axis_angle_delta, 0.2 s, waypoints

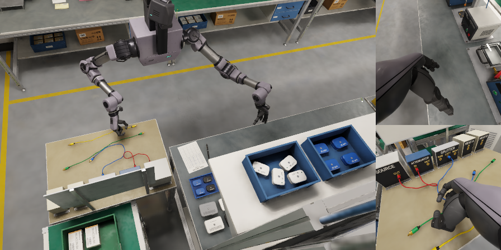R 336 -344 93, 31 56 -77, 68 -70 -24, 11, tips 16 28 109, 22 64 110, 5 44 74, -11 40 66, -27 38 60. L 644 510 225, 43 -35 -83, 9 -90 43, 96, tips 15 12 123, 26 -106 124, 5 -106 125, -16 -106 122, -40 -102 103. Base. Camera 1203 -380 1561, -45 27 -85, 38 92 9

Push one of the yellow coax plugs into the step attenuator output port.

right position: -5.3 0.5 -2.3; rotation: -0.43 0.15 0.89 17.8; gripper: 1.1; thumb: -0.1 0.1 0.0; index: 0.0 0.0 0.0; middle: 0.0 0.0 0.0; ring: 0.0 0.0 0.0; little: 0.0 0.0 0.0
left position: 0.0 0.0 0.0; rotation: -0.28 -0.92 0.27 0.2; thumb: 0.0 0.0 0.0; index: 0.0 0.0 0.0; middle: 0.0 0.0 0.0; ring: 0.0 0.0 0.0; little: 0.0 0.0 0.0
base: 0.1 0.0 0.0
